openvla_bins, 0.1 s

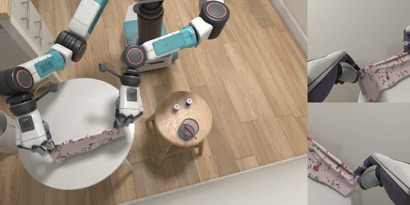R -318 136 617, 5 62 78, 30 73 -61, 0, tips 16 44 120, 24 56 121, 7 55 122, -8 29 64, -17 31 56. L -118 70 652, -37 72 59, -30 -69 66, 0, tips 23 -50 121, 16 -58 121, 7 -34 72, -8 -28 64, -17 -31 56. Camera 1387, 3 -40 -92

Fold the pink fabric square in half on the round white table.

130 129 128 128 128 128 1 128 128 128 128 128 128 128 128 128 128 128 128 128 128 128 128 128 128 128 128 128 0 128 128 128 128 128 128 128 128 128 128 128 128 128 128 128
